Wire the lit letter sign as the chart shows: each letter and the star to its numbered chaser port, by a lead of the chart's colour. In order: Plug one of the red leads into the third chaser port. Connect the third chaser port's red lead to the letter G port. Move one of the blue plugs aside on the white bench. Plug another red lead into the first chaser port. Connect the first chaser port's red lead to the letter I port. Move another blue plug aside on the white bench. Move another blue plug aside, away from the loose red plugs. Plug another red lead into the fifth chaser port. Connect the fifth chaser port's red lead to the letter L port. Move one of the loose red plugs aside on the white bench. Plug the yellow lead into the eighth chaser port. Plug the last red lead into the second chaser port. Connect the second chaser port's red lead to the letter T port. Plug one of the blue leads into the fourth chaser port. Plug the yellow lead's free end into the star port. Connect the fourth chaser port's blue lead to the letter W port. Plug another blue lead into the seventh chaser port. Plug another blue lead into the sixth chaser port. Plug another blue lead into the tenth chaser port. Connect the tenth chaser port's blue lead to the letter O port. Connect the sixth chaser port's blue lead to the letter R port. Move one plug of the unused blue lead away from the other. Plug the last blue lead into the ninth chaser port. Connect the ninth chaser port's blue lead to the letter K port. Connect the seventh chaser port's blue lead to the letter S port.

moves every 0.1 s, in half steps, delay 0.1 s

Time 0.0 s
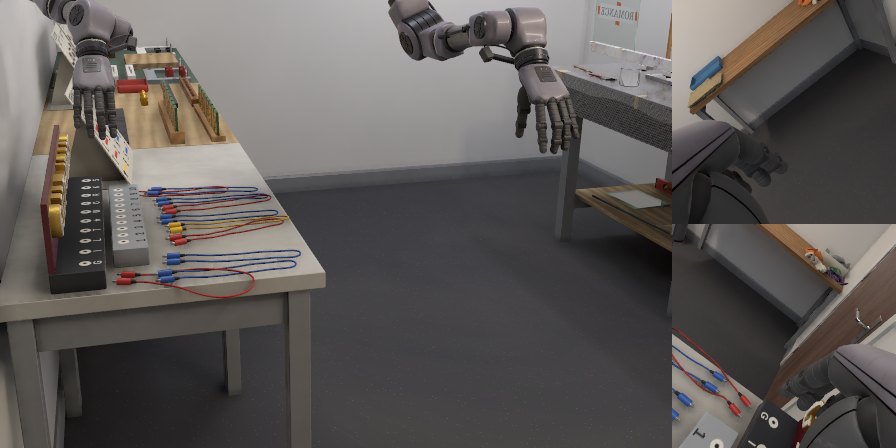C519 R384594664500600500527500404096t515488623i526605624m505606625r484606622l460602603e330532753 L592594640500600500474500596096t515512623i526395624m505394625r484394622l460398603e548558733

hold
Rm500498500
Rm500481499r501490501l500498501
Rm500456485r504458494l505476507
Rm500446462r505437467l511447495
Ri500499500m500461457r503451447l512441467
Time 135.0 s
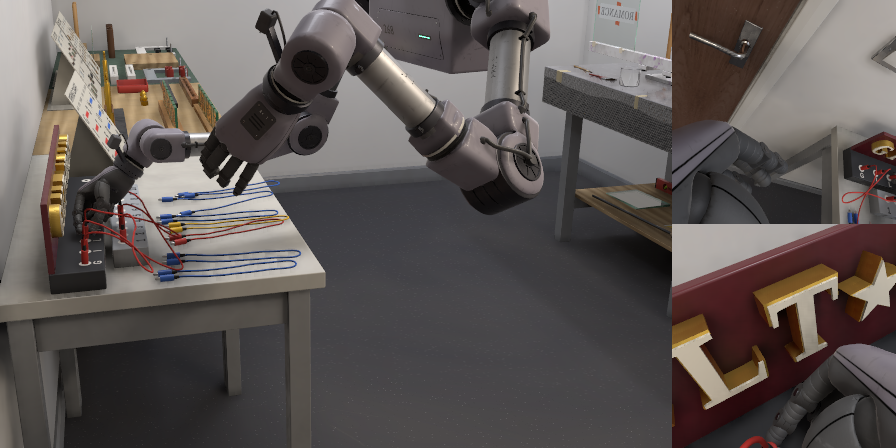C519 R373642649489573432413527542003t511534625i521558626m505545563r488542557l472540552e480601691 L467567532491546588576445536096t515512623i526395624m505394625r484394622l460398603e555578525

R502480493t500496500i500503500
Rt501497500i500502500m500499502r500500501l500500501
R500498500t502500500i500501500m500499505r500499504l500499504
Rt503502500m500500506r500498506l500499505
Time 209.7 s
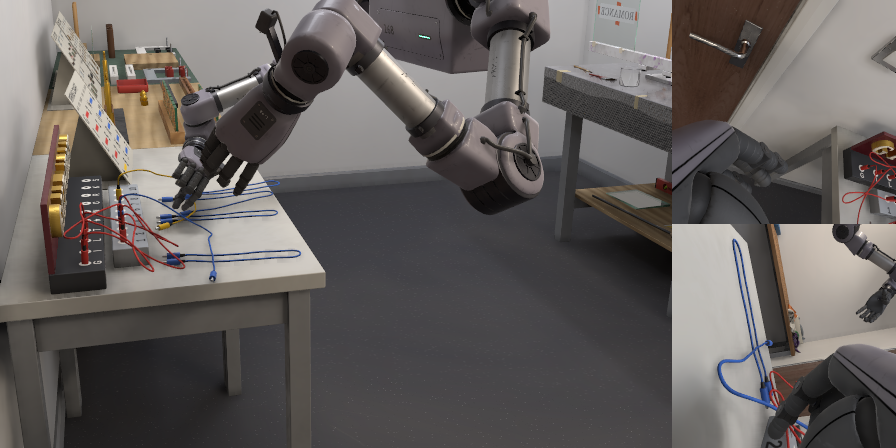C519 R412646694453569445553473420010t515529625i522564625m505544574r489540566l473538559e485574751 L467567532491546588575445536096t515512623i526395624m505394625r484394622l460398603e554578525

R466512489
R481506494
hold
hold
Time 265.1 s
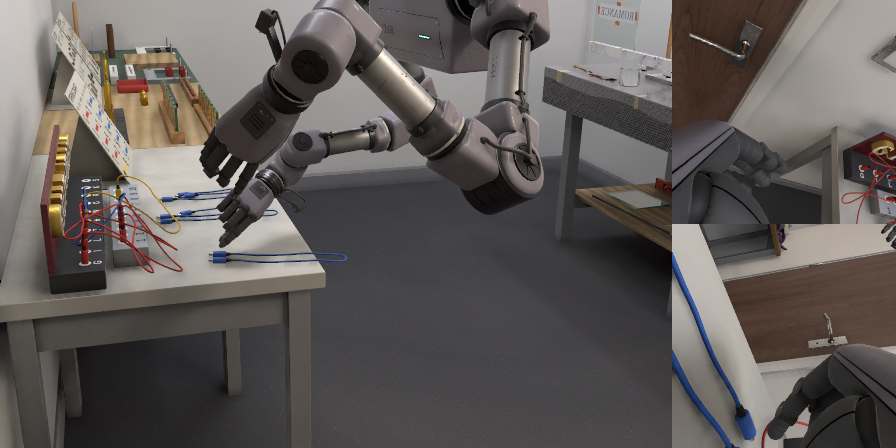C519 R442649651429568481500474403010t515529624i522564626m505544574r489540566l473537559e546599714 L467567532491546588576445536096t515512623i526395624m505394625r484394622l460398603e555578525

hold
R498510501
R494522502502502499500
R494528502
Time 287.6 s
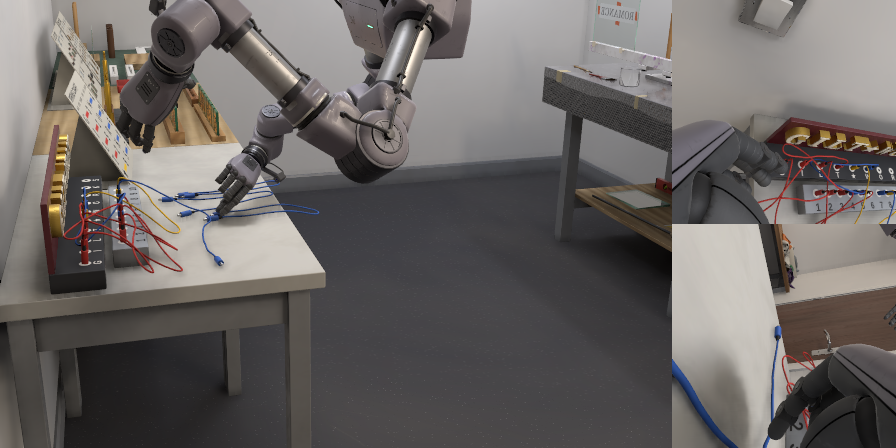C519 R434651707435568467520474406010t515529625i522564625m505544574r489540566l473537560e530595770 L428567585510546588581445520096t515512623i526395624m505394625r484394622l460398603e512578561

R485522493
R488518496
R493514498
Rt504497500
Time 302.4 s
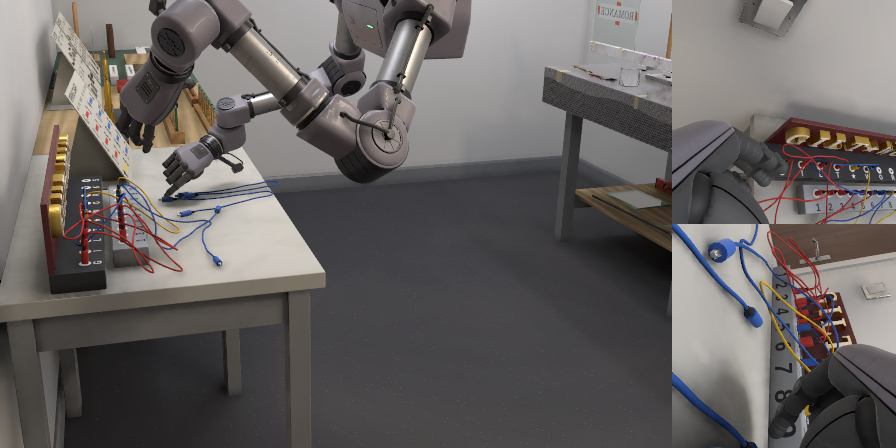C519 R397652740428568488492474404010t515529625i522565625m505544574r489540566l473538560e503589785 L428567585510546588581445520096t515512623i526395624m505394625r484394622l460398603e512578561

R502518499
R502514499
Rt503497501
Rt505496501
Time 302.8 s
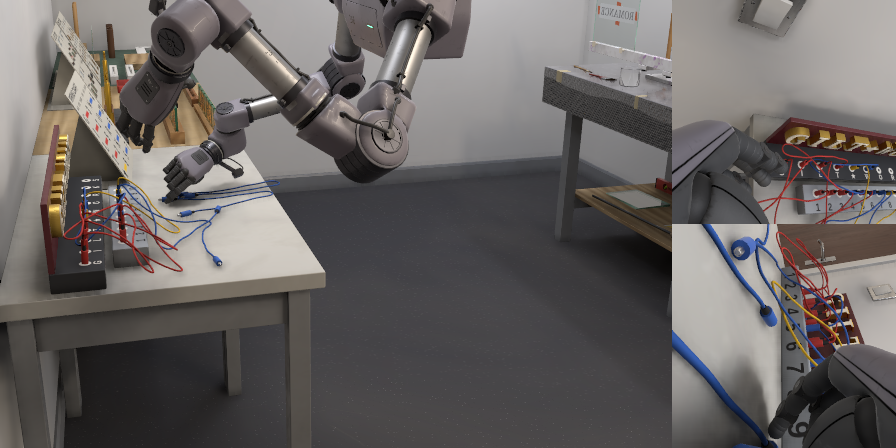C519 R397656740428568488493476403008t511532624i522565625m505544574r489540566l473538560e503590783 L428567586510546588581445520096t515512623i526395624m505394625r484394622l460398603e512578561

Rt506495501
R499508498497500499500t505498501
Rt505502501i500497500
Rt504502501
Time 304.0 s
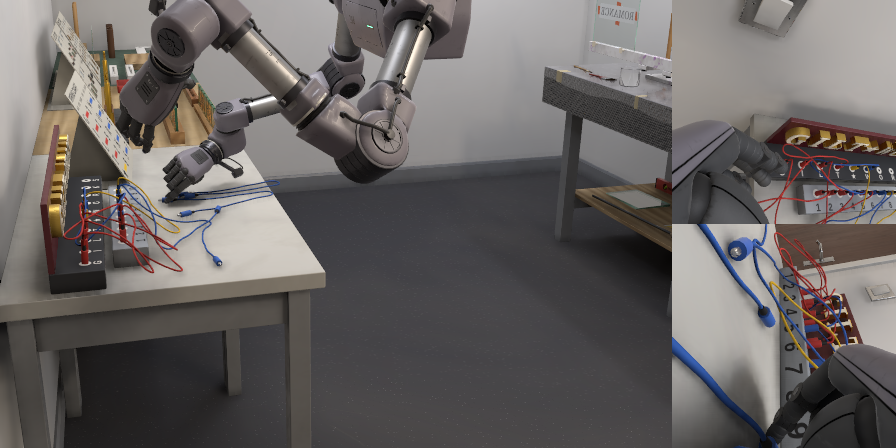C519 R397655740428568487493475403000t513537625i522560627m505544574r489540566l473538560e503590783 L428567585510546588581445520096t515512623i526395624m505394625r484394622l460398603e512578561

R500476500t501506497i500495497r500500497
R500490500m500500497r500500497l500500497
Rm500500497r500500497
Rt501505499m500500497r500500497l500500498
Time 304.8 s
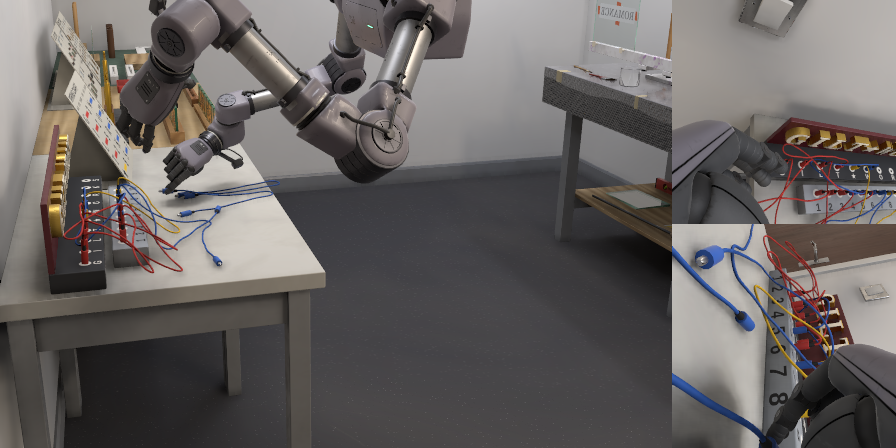C519 R397650741430570487493475404000t513537624i522559625m505544568r489541560l473538555e503586787 L428567585510546588581445520096t515512623i526395624m505394625r484394622l460398603e512578561

R496460525500488464500
R493450532501492455500
R484446538501498451500
R470444545500512449500
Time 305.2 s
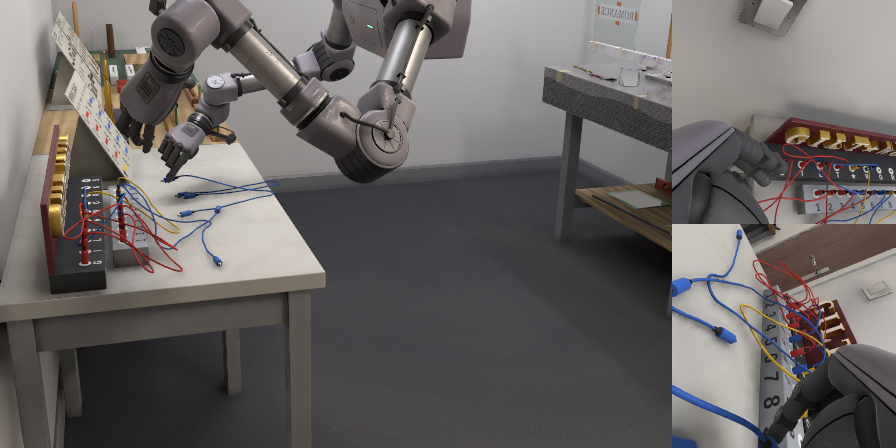C519 R397642745450585482495476403000t513537624i522560626m505544568r488541560l473539555e495579793 L428567585510546588581445520096t515512623i526395624m505394625r484394622l460398603e512578561

R455450546499524451500
R445458535494534455500
R437466521489540459500
R439476501484544461500
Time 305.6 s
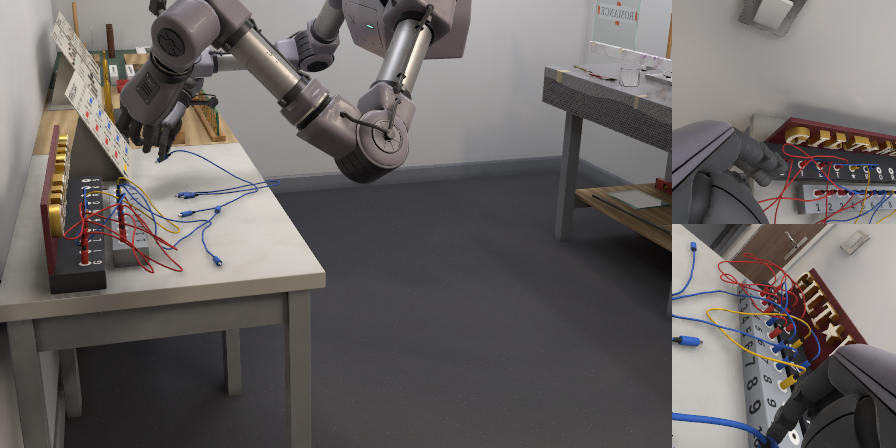C519 R390632754480597485473480406000t513537624i522560626m505544568r488541560l473539555e483575793 L428567586510546588581445520096t515512623i526395624m505394625r484394622l460398603e512578561

R438482482478544463500
R444492463476542464500t500505498i499494498
R448500451476538464500t500506498i499493498m500500499r500500499l500500499
R453508447476536464500m500501498r500501498l500501498
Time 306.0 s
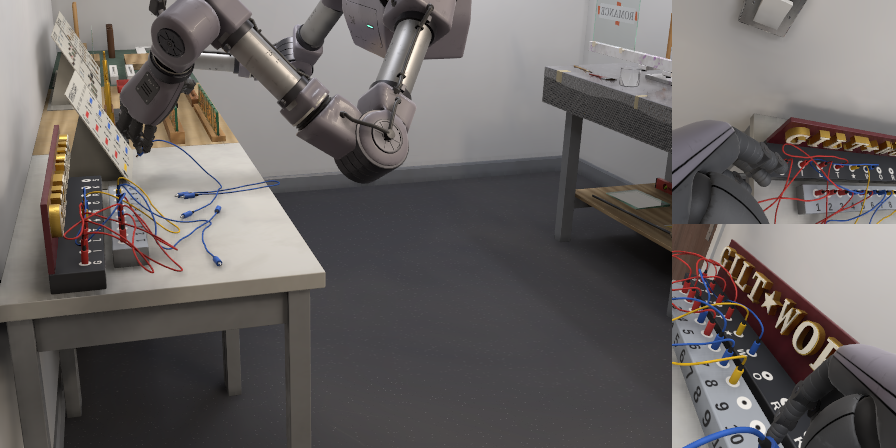C519 R378628751501596473440479423000t513537624i522559626m505544568r488541560l473539555e471580783 L428567586510546588581445520096t515512623i526395624m505394625r484394622l460398603e512578561

R459514447477536461500t502506499
R468522454482536458500m500500498
R473530461486534456500r500500499
R481532471489530459500
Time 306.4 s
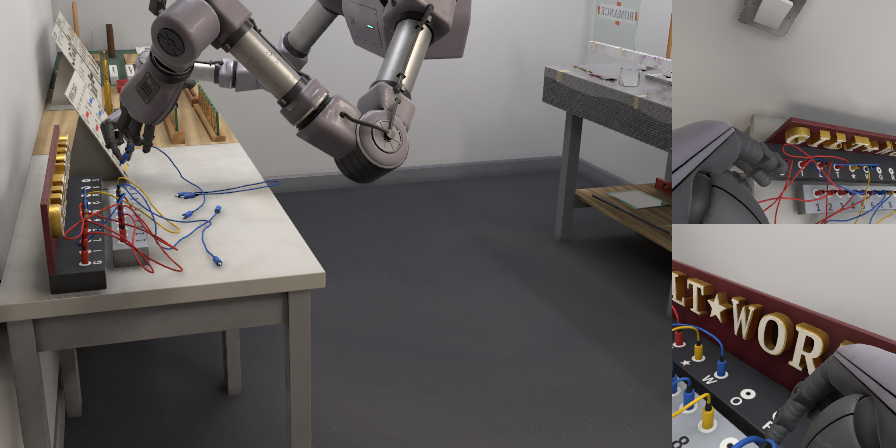C519 R370631740519587455418489444000t512537624i521559626m505545565r488542558l472539553e460584769 L428567586510546588581445520096t515512623i526395624m505394625r484394622l460398603e512578561

R486532480493528462500
R493530488498524467500
R495526493500520472500
R497522497501516478500t503505498
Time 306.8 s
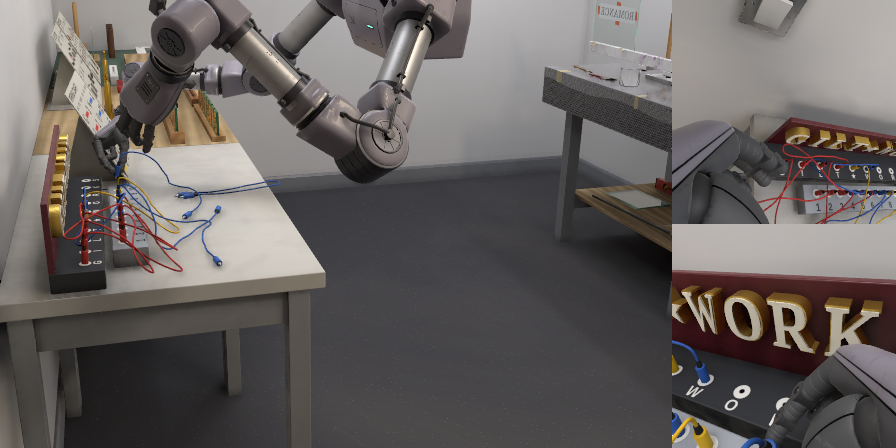C519 R368637735532577445408511462000t512538624i521559626m505544565r488542557l472540553e453583760 L428567585510546588581445520096t515512623i526395624m505394625r484394622l460398603e512578561

R496516501500514483500t503504499i500495499
R498510501501508491500t502503499i500496499m500500502r500500501l500500501
Rr500499502l500499501
Rm500500502l500499501
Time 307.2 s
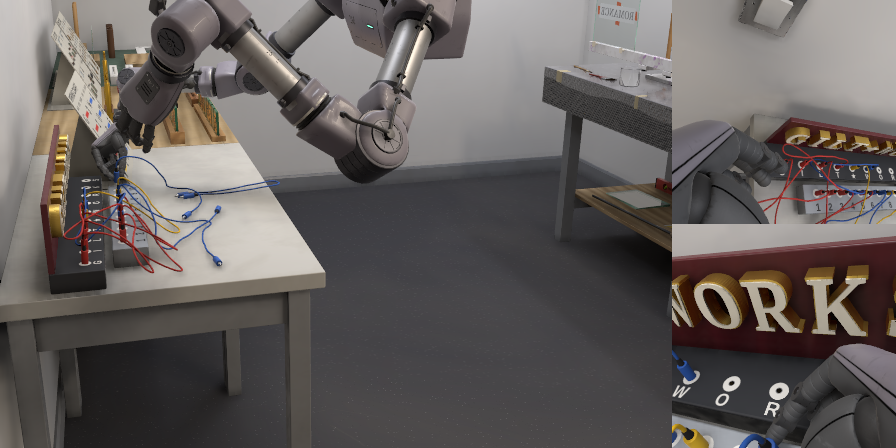C519 R367640734536573441407522471000t512537624i521559626m505544565r488542558l472540553e450582757 L428567585510546588581445520096t515512623i526395624m505394625r484394622l460398603e512578561

hold
R501500502501500497500t502505499m500500501r500500501l500500501
R499504503501500491500t502507498i500494498
R499508503500500487500m500500499r500501499l500501499
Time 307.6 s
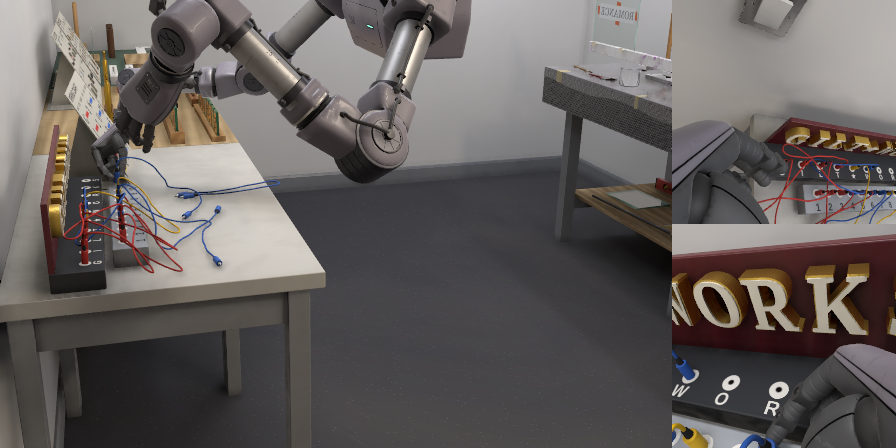C519 R368640734536573442407523471000t512537624i521559626m505544567r488541560l473539554e450582756 L428567585510546588581445520096t515512623i526395624m505394625r484394622l460398603e512578561

R500508500500500489500t501507498i499493498m500500498r500501498
R500508500
R502510499t502507498m500500498r500500499l500500499
R500508500
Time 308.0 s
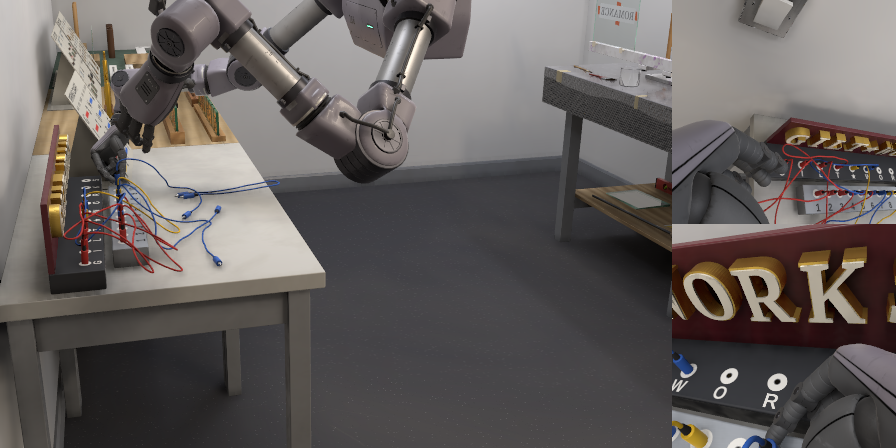C519 R368642735541570442409529471000t512537624i521558626m505544566r488542558l472540553e446578754 L428567585510546588581445520096t515512623i526395624m505394625r484394622l460398603e512578561

R500508500
R503508501
R504510500
R506512500t502509498i499492497r500500499l500500499
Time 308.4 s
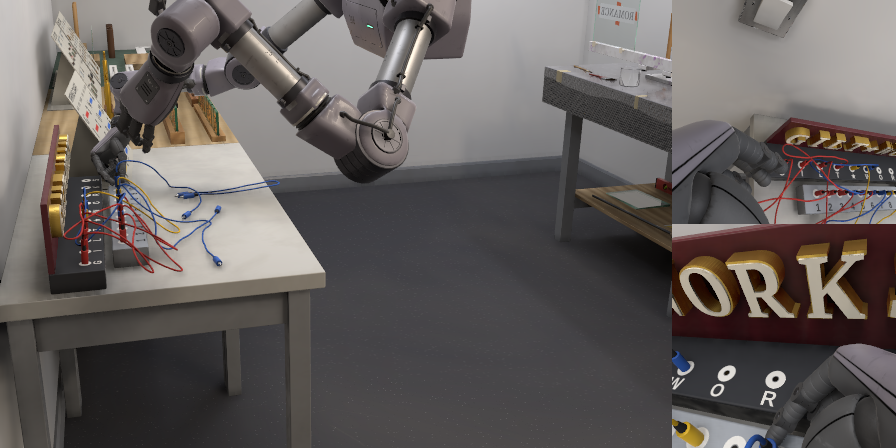C519 R368643735541570442409529471000t512537624i521558626m505544564r488542558l472539552e445578753 L428567585510546588581445520096t515512623i526395624m505394625r484394622l460398603e512578561

Rt502510497i499490496m500501499r500501499
Rt502512496i499489496r500501499l500501499
R506508498t503514495i499489495
Rt504516495i499488495m500500499r500500499
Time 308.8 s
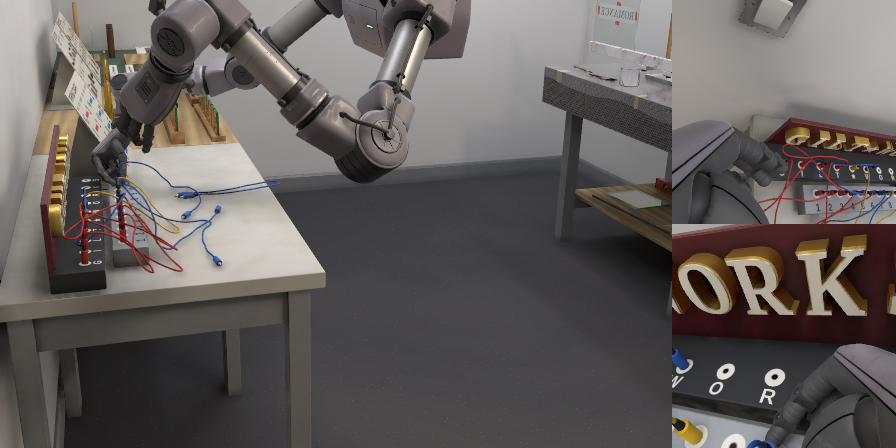C519 R368644735541571442409529471000t511537624i521557625m505545564r488543557l472540551e445578753 L428567585510546588581445520096t515512623i526395624m505394625r484394622l460398603e512578561

Rt503512496i499490496
R504504500t501504499i500497499
R503502501t500499500i500501500m500500501r500500501
R501496502
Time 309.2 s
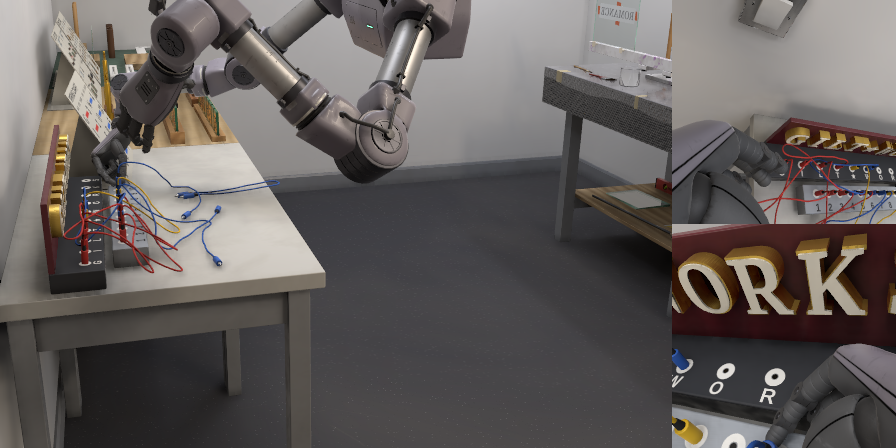C519 R368644735541571442409529471000t511537624i521558625m505545563r488543556l472540551e445578753 L428567585510546588581445520096t515512623i526395624m505394625r484394622l460398603e512578561

R500488500501498502500t500499500i500501500
R499478498499500509500t501499500
R500470494499500513500t501497500i500502500
R502480495500500511500i500501500
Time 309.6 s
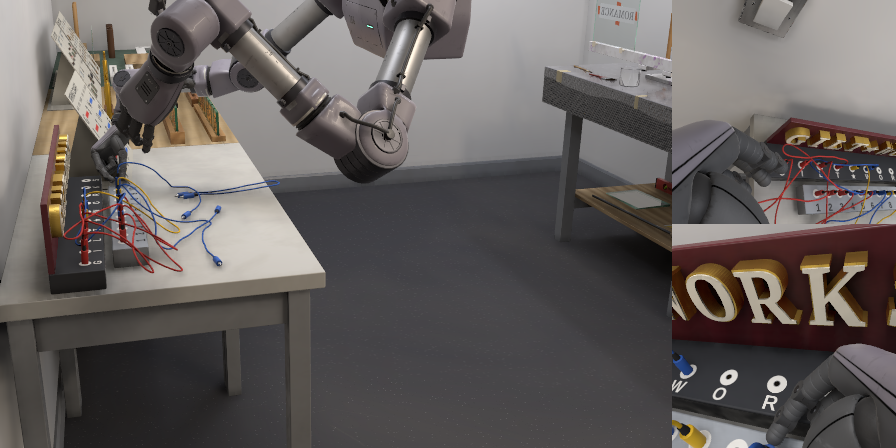C519 R368641735538572442408526471002t511535624i522559625m505545564r488543557l472540551e447580755 L428567585510546588581445520096t515512623i526395624m505394625r484394622l460398603e512578561

R501490497
Rt502499500m500499504r500498503l500498503
R500500500m500499507r500498506l500499504
Rt502499500m500499507r500498506l500499505
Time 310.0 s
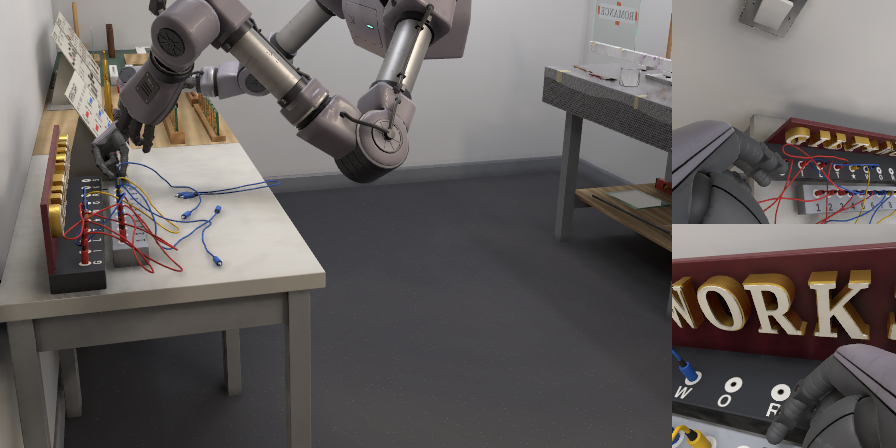C519 R368639734536573442407522471004t512533624i522560625m505544566r488541559l473539553e452583757 L428567585510546588581445520096t515512623i526395624m505394625r484394622l460398603e512578561

Rt502499500i500501500m500500505r500499505l500499505
Rm500500503
R499500498m500500502r500500502l500499502
hold
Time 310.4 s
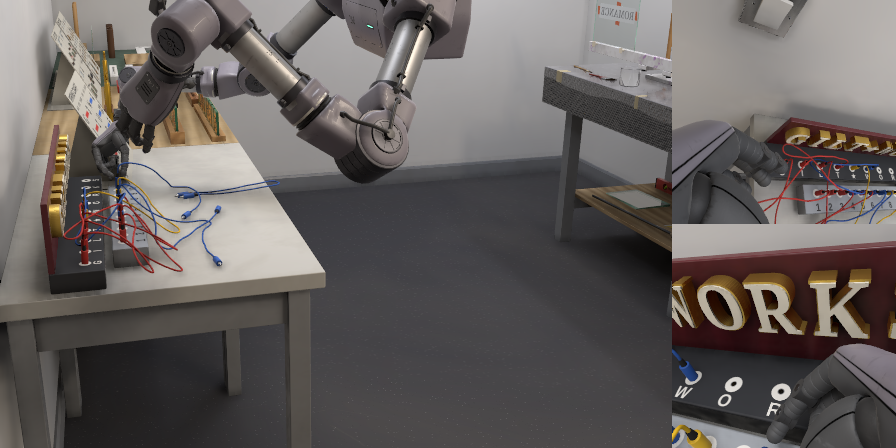C519 R368639734536573442407522471005t515532624i522561625m505544573r489540565l473538559e452583757 L428567585510546588581445520096t515512623i526395624m505394625r484394622l460398603e512578561

Rm500500501l500500501
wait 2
R503500501t500502500i500498500
R504498500t500504500i499496500
hold
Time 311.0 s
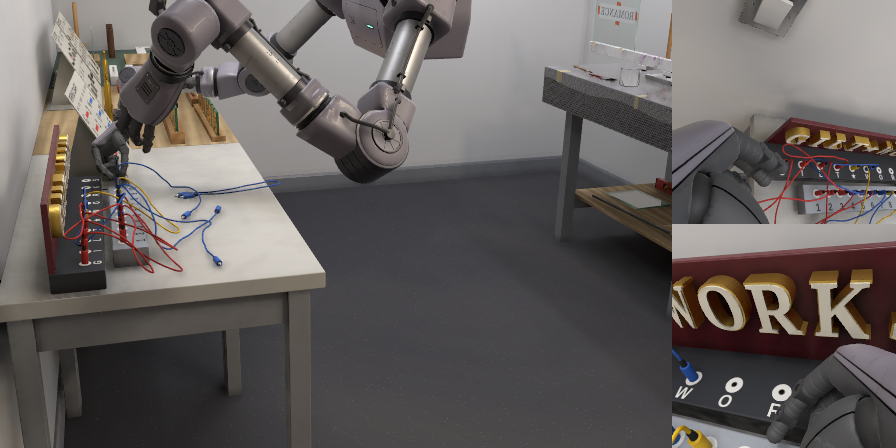C519 R368639734536573442407522471005t515532624i522561625m505544574r489540566l473538560e452583757 L428567585510546588581445520096t515512623i526395624m505394625r484394622l460398603e512578561

Rt500503500i499497500
Rt501507498i499493497m500500499l500500499
Rt500499500i500499500m500500501l500499500
R500506500t500501500i500499500
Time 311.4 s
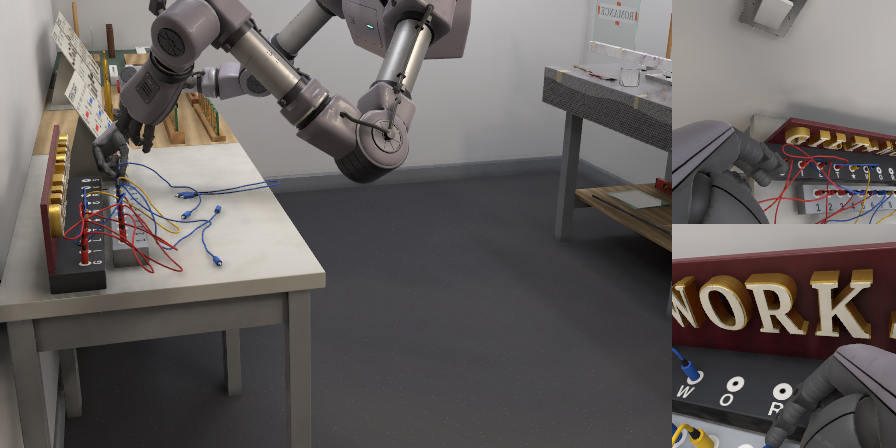C519 R368639734536573442407522471000t515537624i521555625m505544574r489540566l473538559e452583758 L428567585510546588581445520096t515512623i526395624m505394625r484394622l460398603e512578561

R500512500t501511497i499489496m500500498r500500498l500500499
R502514499t503522492i499479490r500500497l500500497
R506514500m500500497r500500497
R510518498m500500497r500500497l500500497
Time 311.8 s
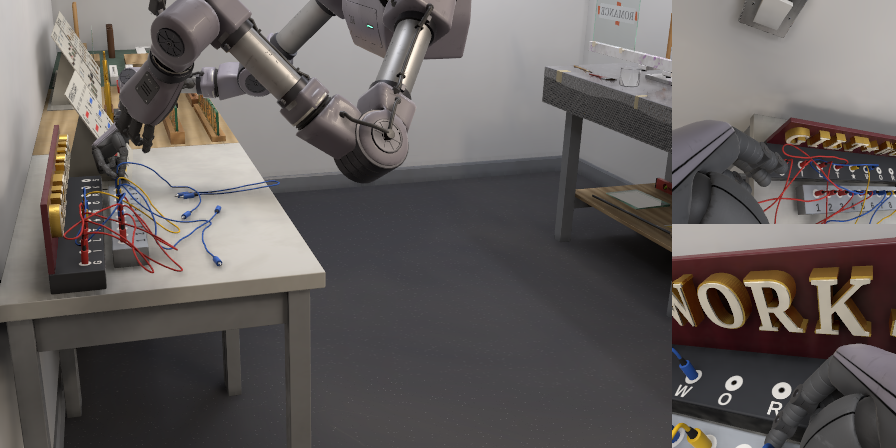C519 R368640734535573442407522471000t515538624i521553624m505544572r489540564l473537558e452583757 L428567585510546588581445520096t515512623i526395624m505394625r484394622l460398603e512578561

R510522498t503518493i499484493m500500497r500500497
R510524498t503516494i499487494m500500497r500500497l500500498
R511522500t502515495i499488495m500500497r500501497l500500498
R515526499t502513496i499490496m500500497r500501497l500501498
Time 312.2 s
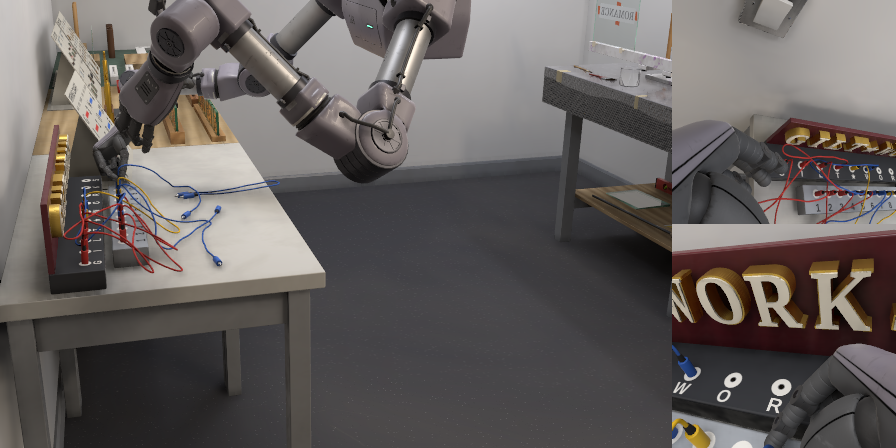C519 R368641734535573442407522471000t515538624i521552624m505544569r489540560l473537555e452583757 L428567585509546588581445520096t515512623i526395624m505394625r484394622l460398603e512578561

R516528498t501512496i499491496m500500497l500501498
R516528498t501511497i499492497m500500497r500501498l500501498
Rt501510497
Ri500493497m500501498r500501499l500501499
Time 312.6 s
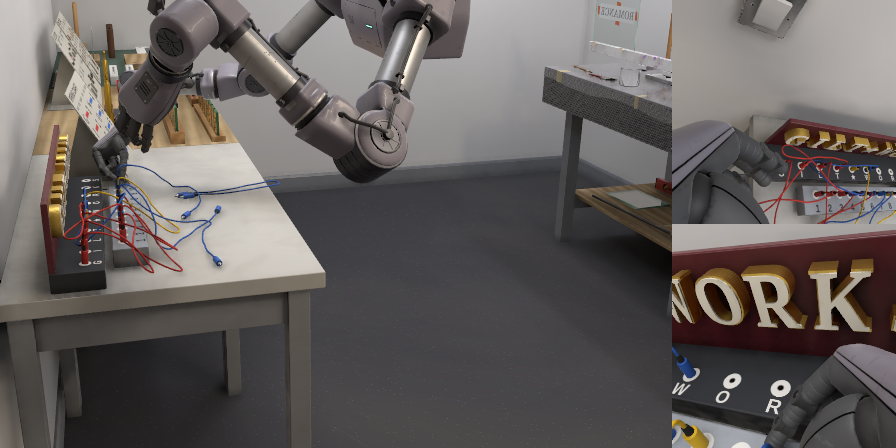C519 R368641734535573441407521471000t516537624i521552624m505544564r488542556l473539552e452583757 L427567586509546588581445520096t515512623i526395624m505394625r484394622l460398603e512578561

Rl500501499
R517526500t500508498i499495498
R509514501t500502500i500498500
R501500502t500499500i500500501m500499501l500499501
R495490510502498499500i500501500
R489478521501492504500t500499500
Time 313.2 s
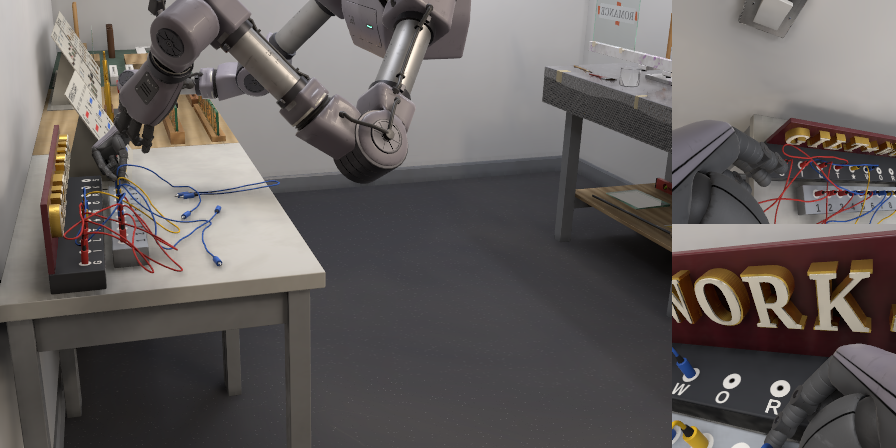C519 R368641734535573442407522471000t516536624i521553625m505545563r488542556l472539551e451582756 L428567585510546588581445520096t515512623i526395624m505394625r484394622l460398603e512578561

R486460524502482510500t500499500i500500499
R487446517504472516500t500497500i500503500m500500501r500499501l500500501
R495440504503464520500t500494500i501508501m500500505r500499505l500499504
R502438495503456525500i501508501m500500506r500498506l500499505
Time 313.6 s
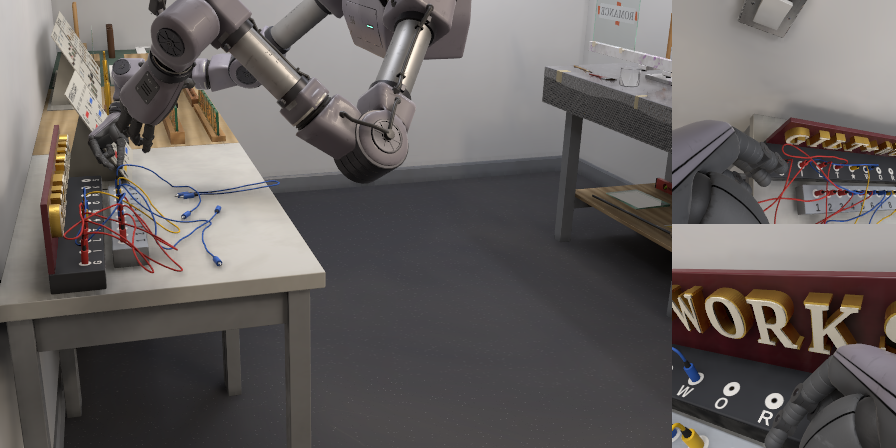C519 R366635738537575446409518463000t516535624i521554624m505544564r488542556l473538552e446577758 L428567586510546588581445520096t515512623i526395624m505394625r484394622l460398603e512578561

R517446487500450530500i501506501m500500506r500498506l500499505
R529460481499448532500m500500505r500499505
R542474474498448530500m500500504l500500502
R547480470497450531500r500500502
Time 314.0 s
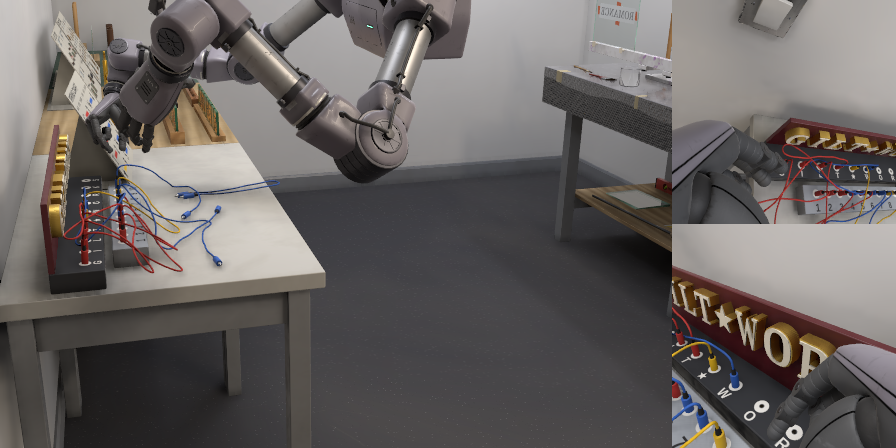C519 R368623736536585461427500432009t515529624i522563626m505543572r489540564l473537558e447576760 L428567585510546588581445520096t515512623i526395624m505394625r484394622l460398603e512578561

R550484469495450534500
R555488471493450534500l500500501
R557494470491452533500
R558496468489452534500
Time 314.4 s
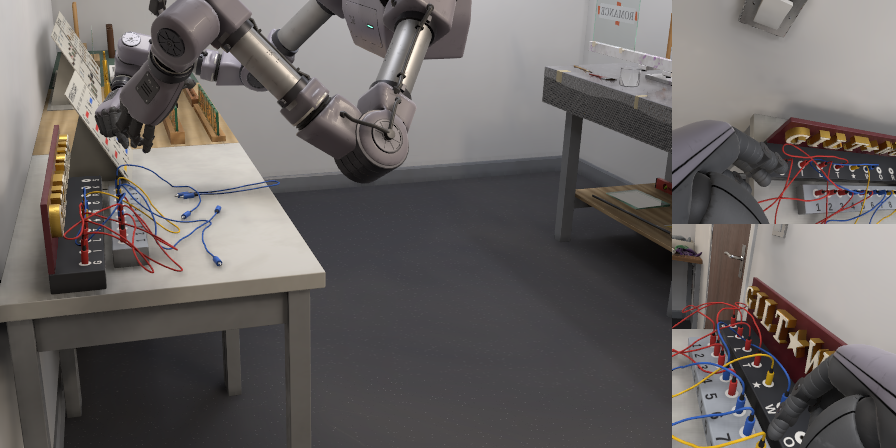C519 R378620731526592471458484411009t515529624i522564626m505543574r489540566l473537559e454581763 L428567585510546588581445520096t515512623i526395624m505394625r484394622l460398603e512578561

R560498467488454536500
R559500470486454537500
R560506472485454535500
R557510470485456535500
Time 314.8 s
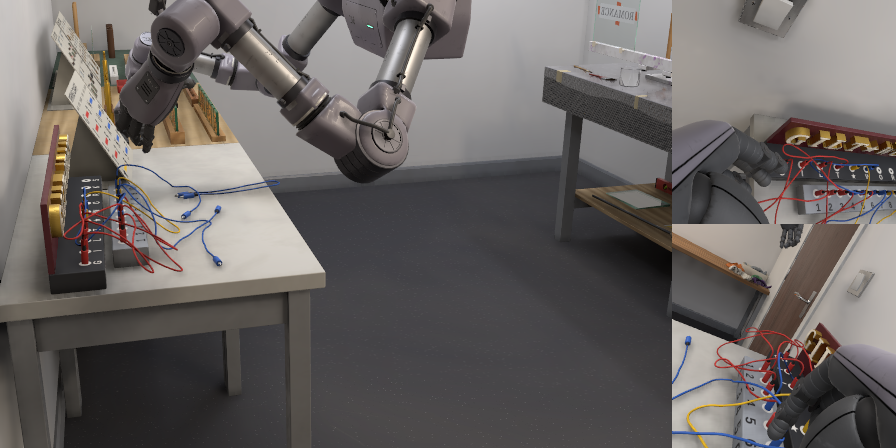C519 R390619724511595470496471404009t515529624i522564626m505543574r489540566l473537560e462586768 L428567585510546588581445520096t515512623i526395624m505394625r484394622l460398603e512578561

R555516471482456537500
R553524476480458537500
R550534479480460537500
R546542481480460537500
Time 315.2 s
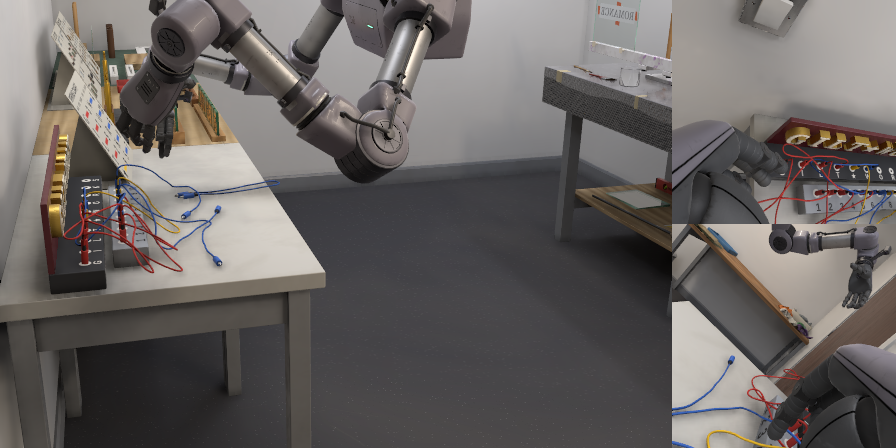C519 R401622718496592460535464413009t515529624i522564626m505543574r489540566l473537560e470589770 L428567585510546588581445520096t515512623i526395624m505394625r484394622l460398603e512578561

R541550483479462535500
R536558487478464534500
R526564490479468531500
R519566493481472528500
